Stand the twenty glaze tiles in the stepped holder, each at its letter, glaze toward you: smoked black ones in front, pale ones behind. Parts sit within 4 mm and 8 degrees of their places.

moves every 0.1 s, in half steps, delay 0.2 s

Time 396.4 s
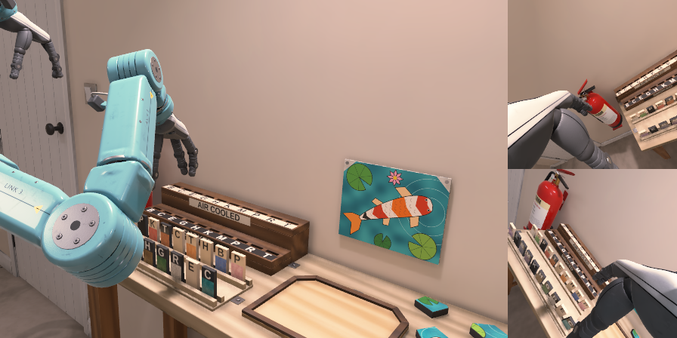C515 R463555445500600500541500591096t515488623i521606624m504606625e455553368 L374510504500600500459500409096t515512623i521394624m504394625e296482500

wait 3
R500502500e497496495 L500502500e499494502
Re496494493 Le498490501
Re494492492 Le497488503
Re494490492 Le497488503
Re493488490 Le497486503
Re491486489 Le497484503
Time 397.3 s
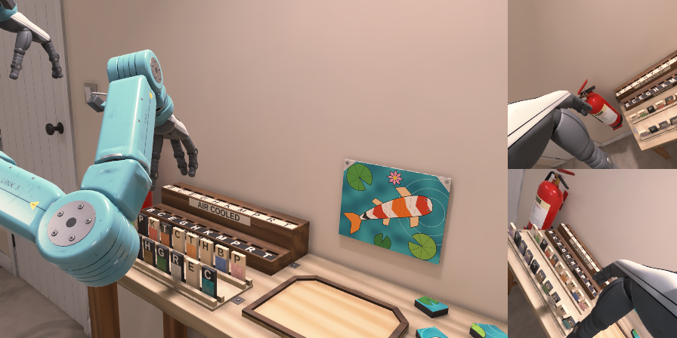C515 R463555445500600500541500591096t515488623i521606624m504606625e454551367 L374510504500600500459500409096t515512623i521394624m504394625e295480501

Re489484487 Le495480503
Re489482487 Le495478503
Re487480486 L499502502e495476503
Re488478484 Le496474505
R500502500e486476484 Le496474505
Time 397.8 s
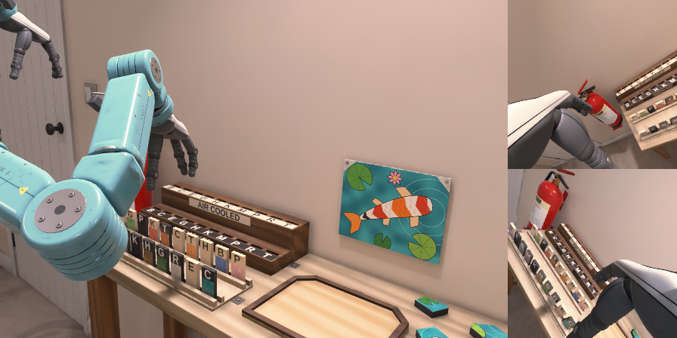C515 R463555445500600500541500591096t515488623i521606624m504606625e451547363 L374511504500600500459500409096t515512623i521394624m504394625e294474501

Re486474484 Le499472504
Re486472484 Le499470504
Re486470484 Le499470504
Re488470484 Le499470504
Re487470486 Le501472504
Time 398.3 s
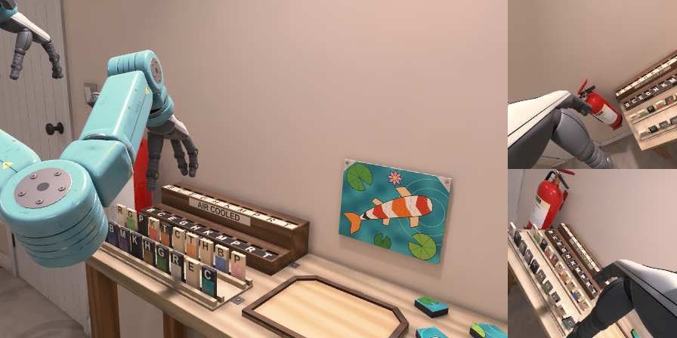C515 R463555445500600500541500591096t515488623i521606624m504606625e449541360 L374511504500600500459500409096t515512623i521394624m504394625e294468502

Re487470486 Le501472504
Re489468487 Le501472504
Re489470489 Le501472502
Re491470489 Le503472503
Re490468491 Le503474503
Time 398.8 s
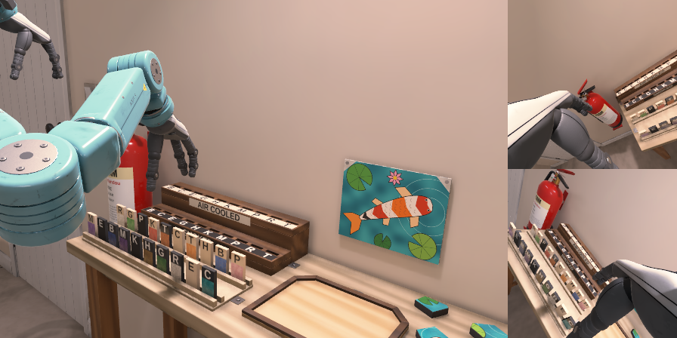C515 R463555445500600500541500591096t515488623i521606624m504606625e445532355 L374511504500600500459500409096t515512623i521394624m504394625e294459504

Re490468491 Le505474505
R500500500e490466491 Le505472504
Re492464492 Le505472504
R500500500e491466493 Le505474504
Re493466494 Le507474504
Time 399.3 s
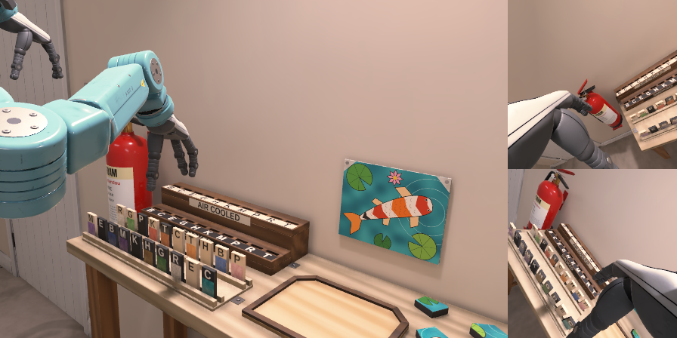C515 R463555445500600500541500591096t515488623i521606624m504606625e443525353 L374511504500600500459500409096t515512623i521394624m504394625e295454504

Re493466494 Le507474504
Re493466496 L501500498e507474504
Re493464496 L501498498e507474504
R500498500e495468496 Le507478504
Re496476499 Le505482504
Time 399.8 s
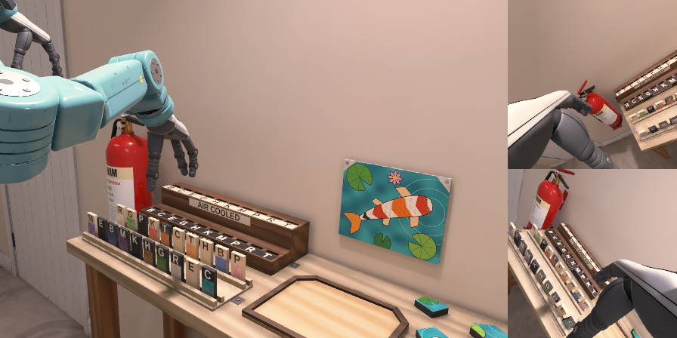C515 R463555445500600500541500591096t515488623i521606624m504606625e441515352 L374511504500600500459500409096t515512623i521394624m504394625e296447505

Re496482499 Le504486501
Re498484499 Le504486501
Re498486499 L500498500e504488501
Le501492502
R500498500
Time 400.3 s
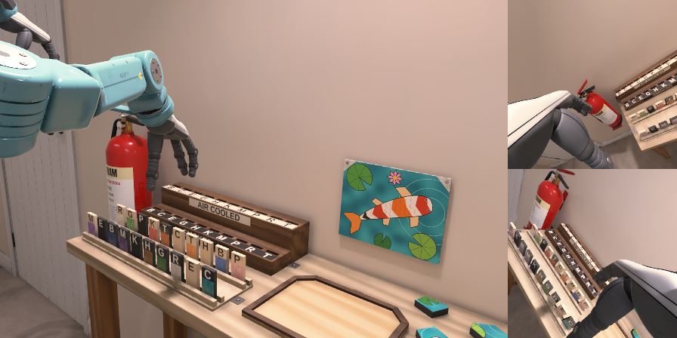C515 R463555445500600500541500591096t515488623i521606624m504606625e440508352 L374511504500600500459500409096t515512623i521394624m504394625e298441506

Re500494500 L500498500e502496501
hold
L500498500
hold
hold
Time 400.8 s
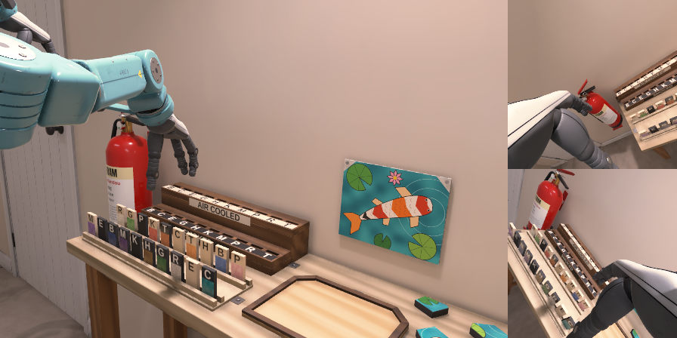C515 R463555445500600500541500591096t515488623i521606624m504606625e440507352 L374511504500600500459500409096t515512623i521394624m504394625e298441506

R492510492502506499500t500501501i500499501m500498500
R481526480503514497500t500507501i500493501m500493500
R469542469505524495500t500511501i500488501m500488500
R463552461508530494500t500515501i500486501m500488500
R458556457508534492500t500513500i500488500m500488500
R458558457508534492500t500512500i500489500m500488500
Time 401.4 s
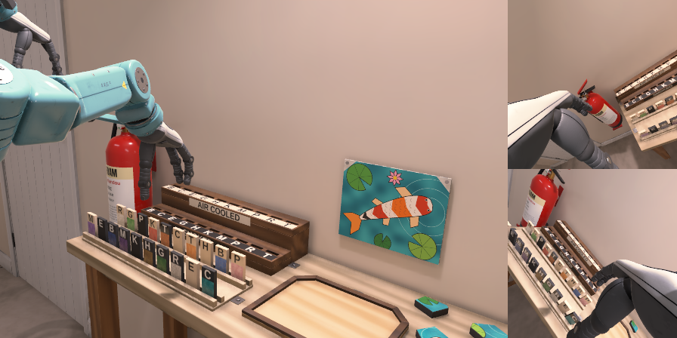C515 R460560441502600502550497587088t515495624i521598625m504599625e433513348 L374510504500600500459500409096t515512623i521394624m504394625e298441506

R458556457508534492500t500513500i500490500m500488500
R458558457508532492500t500513500i500489500m500488500
R460558458509532490500t500511500i500488500m500488500
R462556458508532492500t500509500i500488500m500488500
R466546466506526493500t500509500m500488500e396510508
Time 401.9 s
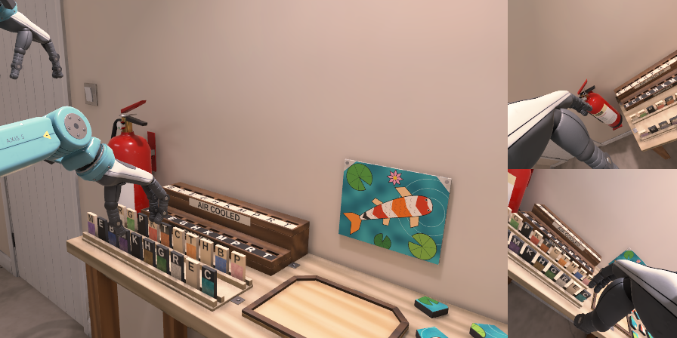C515 R448576429512599509575485565045t515517624i521577626m504578625e394530341 L374510504500600500459500409096t515512623i521394624m504394625e298441506

R473534476504520495500t500508500i500493500m500495500e439498504
R487518488t500503500m500496500
Rm500499500
Rt500504499i500496499m500496499
R500500500500500500500t500502500i500500499m500499500
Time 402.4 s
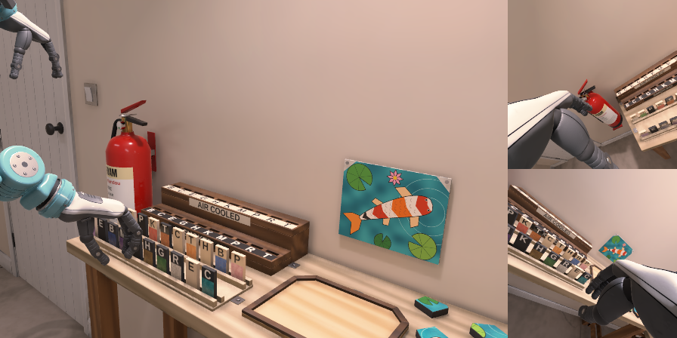C515 R442585423518598511584479550023t515528625i521565626m504566625e378530342 L374510504500600500459500409096t515512623i521394624m504394625e298440506

Ri500501500
hold
B503498504
B511491516
R504500501 B523482532
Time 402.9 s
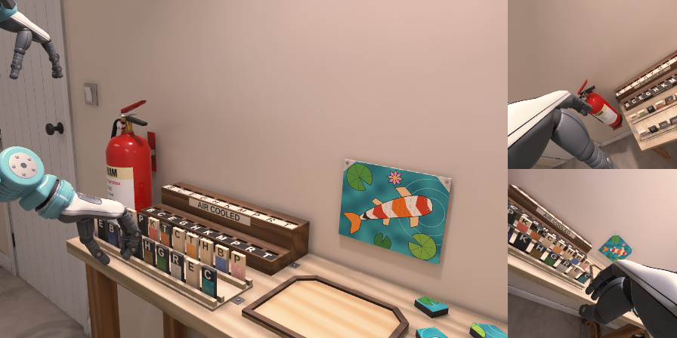C515 R442585423518598511584479550020t515529625i521565625m504564625e379530342 L374510504500600500459500409096t515512623i521394624m504394625e298441507

B535474547
B543469558
B546467563
B546467563
B541470557
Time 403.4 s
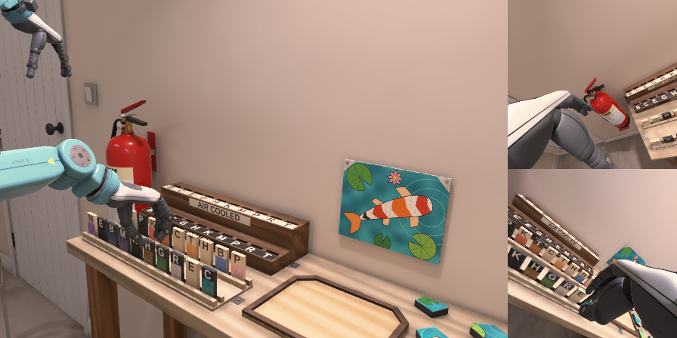C515 R457585452516598514575479563020t515529625i521565626m504564625e411530365 L377510521500600500474500403096t515512623i521394624m504394625e302441512

B534476547
B523483532
B511492516
hold
hold
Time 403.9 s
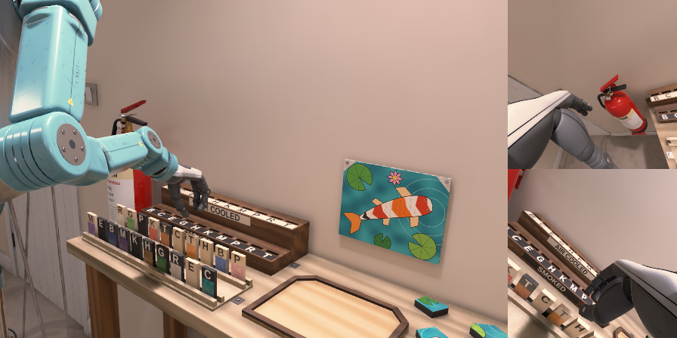C515 R468585487513598516563480575020t515529625i521565626m504564625e434530389 L377511541500600500491500400096t515512623i521394624m504394625e304441517

hold
hold
hold
hold
hold
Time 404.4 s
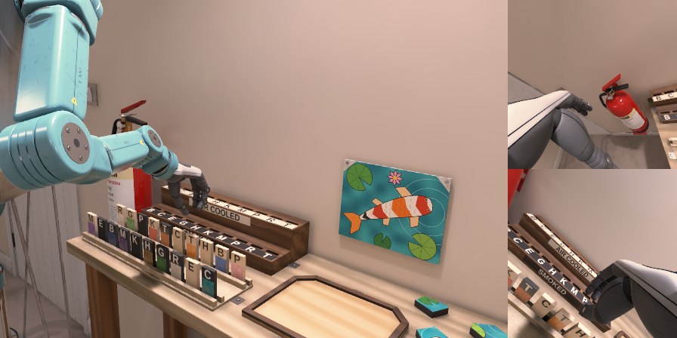C515 R467585486513598516563479575020t515529625i521565626m504564625e434530388 L376510540500600500491500400096t515512623i521394624m504394625e304441517

R500504500
R499514502e512498501
R499534502e515500504
R498552499e514504508
R499554498e512508510
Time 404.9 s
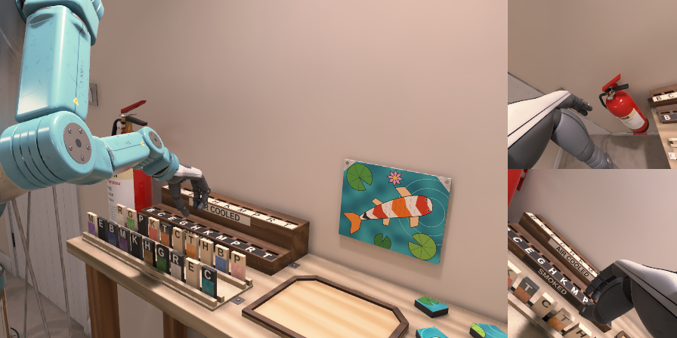C515 R467587486513598516563479575020t515529625i521565626m504564625e436530389 L376510540500600500491500400096t515512623i521394624m504394625e304440517

R500546500e506510510
R499526502e500506508
Re497502503
hold
R501500498
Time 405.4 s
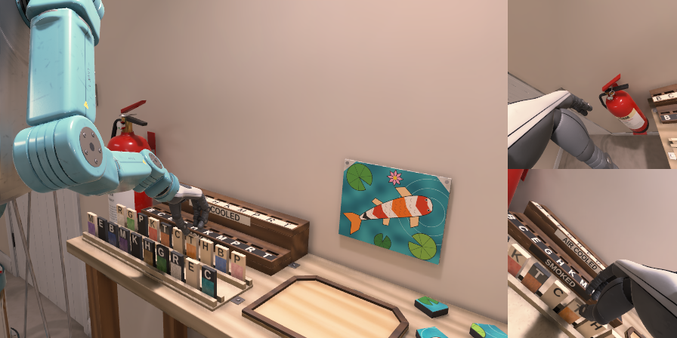C515 R467598486513598516563479575020t515529625i521565626m504564625e437532391 L376510540500600500491500400096t515512623i521394624m504394625e304440517

hold
R500512500t500505500i500494500m500495500
R500530500500498500500
R500540500t500505500i500494500m500494500
R502538501t500505500i500494500m500494500e503510513
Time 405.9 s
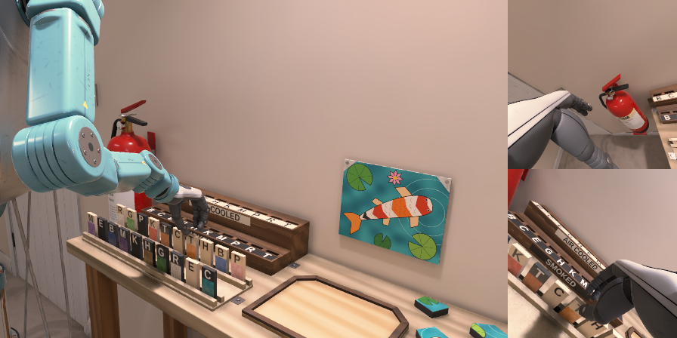C515 R467598486513598516563479575017t515530625i521563626m504563626e436532391 L376510540500600500491500400096t515512623i521394624m504394625e304440517

R500526500t500505500i500494500m500494500
R500512500t500500499m500497500
Rt500507498i500495498m500498499
Rt501514495i499492496m500497497
Rt502519493i499490495m500495497
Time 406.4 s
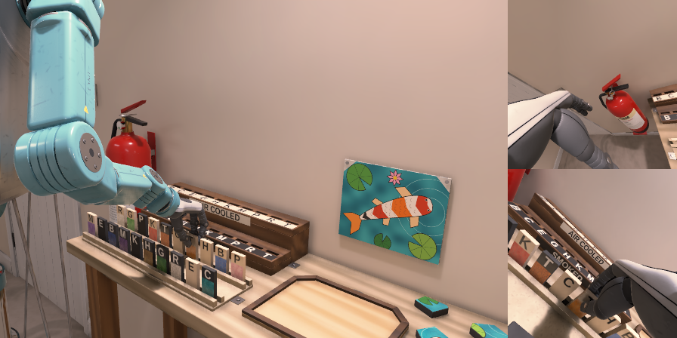C515 R467606486513598516562479576006t515534625i521556626m504556626e436534394 L376510540500600500491500400096t515512623i521394624m504394625e304441517

hold
R500488500t502517494i499488495m501494497
R500468500
R504440501
R508416502
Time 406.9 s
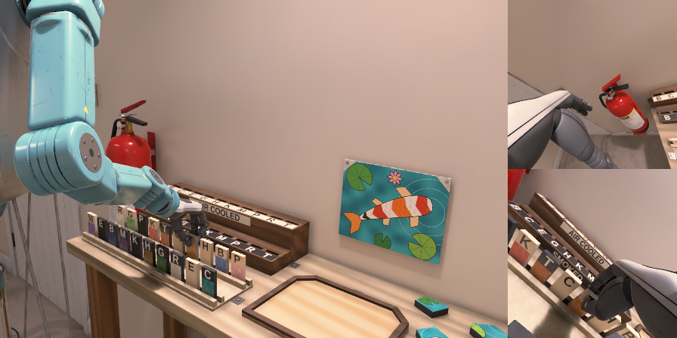C515 R467605486513598516562479576003t515537624i521556625m504556625e436533393 L376510540500600500491500400096t515512623i521394624m504394625e304441517

R521408506
R541418509e572466495
R564440516498500501500e585468509
R587464522e585472522
R601478526e581472529
